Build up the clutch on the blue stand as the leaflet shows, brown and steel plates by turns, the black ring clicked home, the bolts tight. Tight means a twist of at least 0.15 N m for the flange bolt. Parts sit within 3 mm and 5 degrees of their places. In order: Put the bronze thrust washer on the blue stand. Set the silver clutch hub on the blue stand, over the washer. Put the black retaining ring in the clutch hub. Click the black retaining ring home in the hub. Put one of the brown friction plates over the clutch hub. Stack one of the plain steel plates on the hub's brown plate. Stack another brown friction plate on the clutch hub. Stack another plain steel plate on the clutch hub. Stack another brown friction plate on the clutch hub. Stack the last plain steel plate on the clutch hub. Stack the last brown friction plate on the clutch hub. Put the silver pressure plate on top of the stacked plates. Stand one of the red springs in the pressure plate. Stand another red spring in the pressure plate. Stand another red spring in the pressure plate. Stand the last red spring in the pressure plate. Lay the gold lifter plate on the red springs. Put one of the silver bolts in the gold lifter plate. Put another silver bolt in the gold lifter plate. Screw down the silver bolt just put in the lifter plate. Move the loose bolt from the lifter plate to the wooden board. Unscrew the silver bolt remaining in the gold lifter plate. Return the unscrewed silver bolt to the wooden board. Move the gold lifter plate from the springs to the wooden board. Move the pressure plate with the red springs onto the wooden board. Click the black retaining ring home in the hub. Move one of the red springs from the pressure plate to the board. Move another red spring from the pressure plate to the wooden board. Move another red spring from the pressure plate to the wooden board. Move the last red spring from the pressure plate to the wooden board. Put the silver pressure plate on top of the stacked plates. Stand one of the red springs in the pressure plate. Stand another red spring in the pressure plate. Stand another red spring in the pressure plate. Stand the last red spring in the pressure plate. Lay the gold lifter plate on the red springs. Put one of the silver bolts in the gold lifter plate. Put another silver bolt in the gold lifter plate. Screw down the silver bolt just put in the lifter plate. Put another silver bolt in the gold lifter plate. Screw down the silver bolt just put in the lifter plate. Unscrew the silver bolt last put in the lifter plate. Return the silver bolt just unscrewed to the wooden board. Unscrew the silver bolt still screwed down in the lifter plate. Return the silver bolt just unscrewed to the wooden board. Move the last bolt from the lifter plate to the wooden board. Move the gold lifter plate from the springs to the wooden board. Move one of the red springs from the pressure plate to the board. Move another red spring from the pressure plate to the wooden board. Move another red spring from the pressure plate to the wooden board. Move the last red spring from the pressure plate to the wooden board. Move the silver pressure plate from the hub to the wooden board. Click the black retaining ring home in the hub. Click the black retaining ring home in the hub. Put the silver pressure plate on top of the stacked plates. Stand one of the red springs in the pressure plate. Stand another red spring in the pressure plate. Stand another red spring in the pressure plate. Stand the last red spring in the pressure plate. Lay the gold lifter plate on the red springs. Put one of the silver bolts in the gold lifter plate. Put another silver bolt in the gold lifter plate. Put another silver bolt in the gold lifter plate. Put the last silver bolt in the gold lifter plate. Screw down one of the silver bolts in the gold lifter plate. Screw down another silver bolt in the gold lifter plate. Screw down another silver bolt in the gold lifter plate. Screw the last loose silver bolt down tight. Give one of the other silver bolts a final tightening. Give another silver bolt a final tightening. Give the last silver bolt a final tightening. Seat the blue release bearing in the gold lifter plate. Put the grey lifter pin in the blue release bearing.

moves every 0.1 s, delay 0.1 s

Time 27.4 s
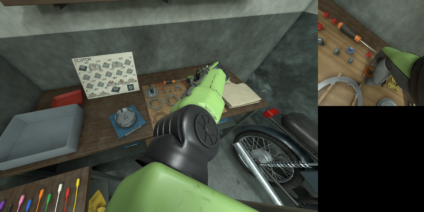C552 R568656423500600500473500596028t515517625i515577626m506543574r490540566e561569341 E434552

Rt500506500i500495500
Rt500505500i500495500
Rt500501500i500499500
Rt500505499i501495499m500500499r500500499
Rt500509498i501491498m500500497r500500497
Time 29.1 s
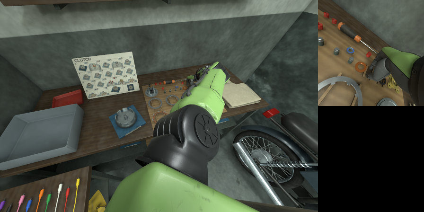C552 R568656423500600500473500596002t515535624i515561625m506543574r490540566e561569341 E434552

Rt500505500i500495500
Rt500505500i500495500
R500495500i501494500e500495500
R500487500t500502499i500497499e500488500
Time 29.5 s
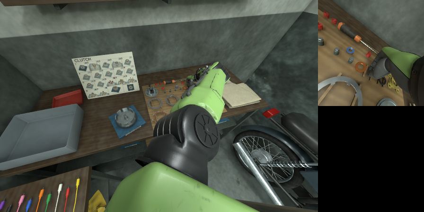C552 R568656423500600500473500596000t515541625i516555626m506543574r490540566e561569341 E434552

R500482499t500508497i501493497m500500499r500500499e500482500
R499482499t500507498m500500497r500500497e500482500
R499488499t500506499i500497499e500488500
Rt500503499i500500501m500500499
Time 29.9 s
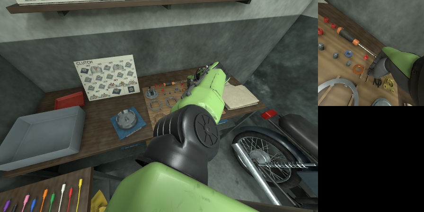C552 R568656423500600500473500596000t515541625i517551625m506544573r490540565e561569341 E434552

Rt500502499m500500501r500500501
Rt501505498i501497499
Rt501506498i501494498m500500499r500501500
Rm500500498r500501498
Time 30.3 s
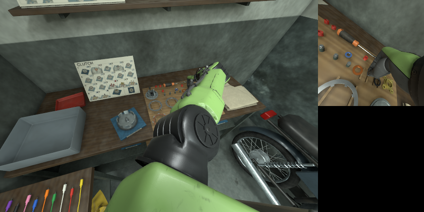C552 R567656423500600500473500596000t515541625i517553626m506544572r490540564e561569341 E434552

R498498500500499499500t500503499i500496499
R493498500499497497500t500492500i499507501m500500501r500499500
R488500499498495494500t500479500i499520501m500500503r500499503
R486504497498493493500t500475500i499525500m500500504
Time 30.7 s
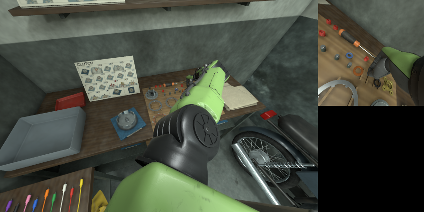C552 R566655423503600499470502595000t515538624i516555626m506543571r490541563e560568342 E434552

R486506496499493494500i499523499
R489506496499494495500i499510498m500500501r500500501
R492505496499496496500
R494503497499498498500t501500500i500498499
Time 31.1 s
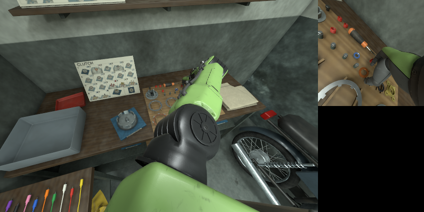C552 R561658422512599498462506592030t515516625i515579626m506543574r490540566e557564344 E434552

R496501499500499499500
hold
hold
hold
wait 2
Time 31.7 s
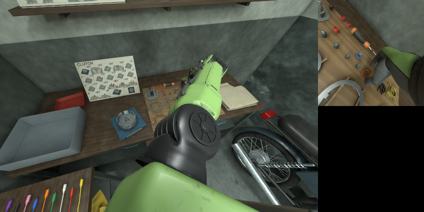C552 R560658421514599498461507592029t515516625i515577625m506543574r490540566e557563345 E434552

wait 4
R500500499
hold
hold
hold
R500504500503502499500
R500509499505504498500
R499510498505505497500
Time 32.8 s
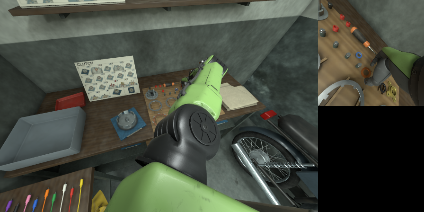C552 R560660421515599500463505593029t515516625i515577625m506543574r490540566e557564344 E434552

R499508499505505497500
R499506499504503498500
R500504499503501500500
hold
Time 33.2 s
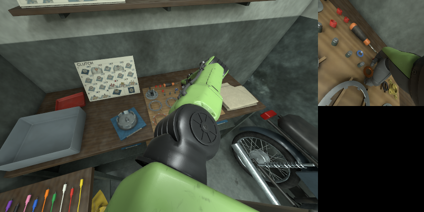C552 R560663421518598506468500595029t515516625i515577625m506543574r490540566e558564344 E434552

hold
Rt499504500i500496500
Rt499505500i500495500
hold
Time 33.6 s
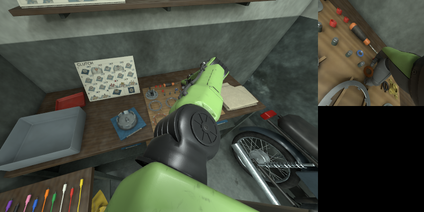C552 R560663421517598506468499595027t515517625i515575625m506543574r490540566e559565343 E434552

Rt500505500i500495500
Rt501505500i500496500
Rt501505500i500495500
Rt501505500i500495500
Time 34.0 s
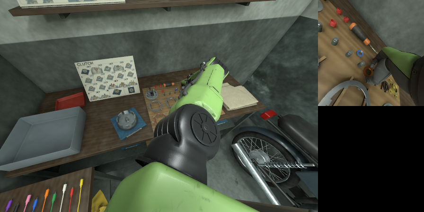C552 R560663421518598506468499595020t515522625i515570625m506543574r490540566e559565343 E434552

Rt500502500i500499500
Rt501506499i501495499m500500499r500500499
Rt501510498i501492498m500500497r500500497
hold
Rm500500497r500500497
Rm500500497r500500497
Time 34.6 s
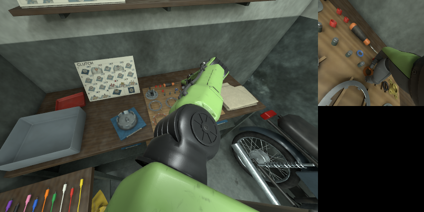C552 R560663421518598507468499595017t515524625i515568625m506543572r490540563e559565344 E434552

Rm500500497
R500501500m500500497r500501497
hold
R500497500m500500497e500496500
R500491500e500490500
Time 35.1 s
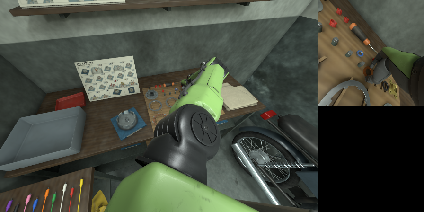C552 R560663421518598507468499595017t515524625i515568625m507544568r490541559e559565344 E434552

R500489500e500488500
R500493499t500504499i500496499m500501499r500501499e500492500
Rt499496501i499505501m500501501r500500501
Rt499500502i499501502m500500509r500499507
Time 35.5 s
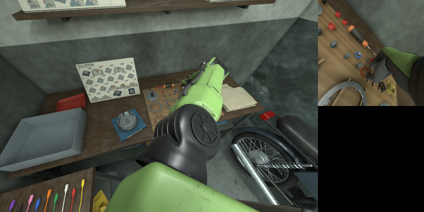C552 R560663421518598507468499595005t516532623i516561624m507544565r490541559e559565343 E434552

hold
Rt500504500i500497500
Rt500507500i501494500
Ri501494500
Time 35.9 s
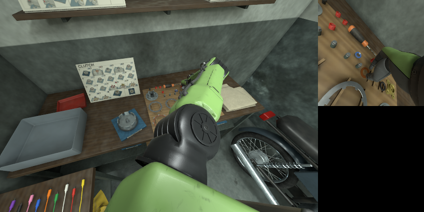C552 R560664421517598507468499595006t515532625i515563626m507544574r490540565e559565343 E434552

R500500500t500505500
Rt500505500i500494500
R500499500499500500500t500505500i500494500
R500495500497499501500t500504500i501494500
